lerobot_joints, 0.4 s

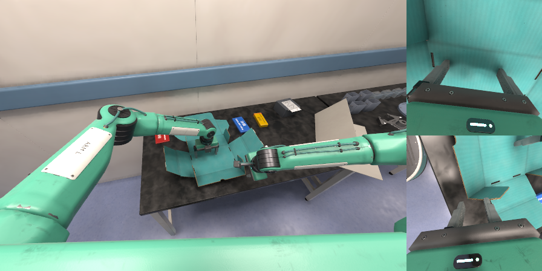R joints 81 52 -119 124 42 -59 -12, 471 -221 88, 33 6 -94, 92 19 33, 41. L joints 78 3 -117 64 91 -60 76, 615 -32 15, 0 0 -100, 19 -98 0, 104. Torso joints 742. Base. Head -1 49. Camera 129 -4 731, 66 -2 -75, -3 -100 0
{"right_j1.pos": 80.9, "right_j2.pos": 52.0, "right_j3.pos": -118.7, "right_j4.pos": 124.1, "right_j5.pos": 41.8, "right_j6.pos": -59.2, "right_j7.pos": -11.5, "right_grip.pos": 37, "left_j1.pos": 77.8, "left_j2.pos": 2.5, "left_j3.pos": -117.2, "left_j4.pos": 64.4, "left_j5.pos": 90.5, "left_j6.pos": -59.9, "left_j7.pos": 75.8, "left_grip.pos": 94, "t1.pos": 742.1, "forward.pos": 0.0, "left.pos": 0.0, "turn_left.pos": 0.0, "pan.pos": -1.5, "tilt.pos": 48.7}

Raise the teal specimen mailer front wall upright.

{"right_j1.pos": 76.7, "right_j2.pos": 54.3, "right_j3.pos": -120.6, "right_j4.pos": 128.9, "right_j5.pos": 30.9, "right_j6.pos": -60.7, "right_j7.pos": -5.3, "right_grip.pos": 38, "left_j1.pos": 76.9, "left_j2.pos": 2.2, "left_j3.pos": -117.6, "left_j4.pos": 63.3, "left_j5.pos": 90.4, "left_j6.pos": -59.6, "left_j7.pos": 75.3, "left_grip.pos": 96, "t1.pos": 740.4, "forward.pos": -0.1, "left.pos": 0.1, "turn_left.pos": 0.0, "pan.pos": -1.5, "tilt.pos": 48.7}
